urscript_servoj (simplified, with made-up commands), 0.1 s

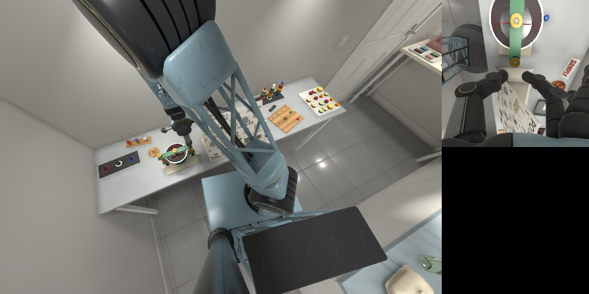R joints -57 29 -26 128 27 28 -1, 468 284 245, 0 0 -100, 98 19 0, 26, tips 0 -26 175, 30 125 157, 0 23 178, -30 120 161. Torso joints 701. Base. Camera 1 190 982, 44 -10 -89, -22 -97 0
servoj([-0.9973, 0.5026, -0.4557, 2.2381, 0.4707, 0.4917, -0.0181])
rq_move(211)
set_thumb([0.000, -0.026, 0.175])
set_index([0.030, 0.125, 0.157])
set_middle([0.000, 0.023, 0.178])
set_ring([-0.030, 0.120, 0.161])
set_torso([0.701])
set_base([0.000, 0.000, 0.0000])

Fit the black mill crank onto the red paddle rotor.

servoj([-1.0286, 0.4216, -0.5528, 2.2177, 0.3958, 0.5967, 0.0735])
rq_move(230)
set_thumb([0.000, -0.025, 0.176])
set_index([0.030, 0.125, 0.158])
set_middle([0.000, 0.022, 0.179])
set_ring([-0.030, 0.125, 0.157])
set_base([0.000, 0.000, 0.0003])
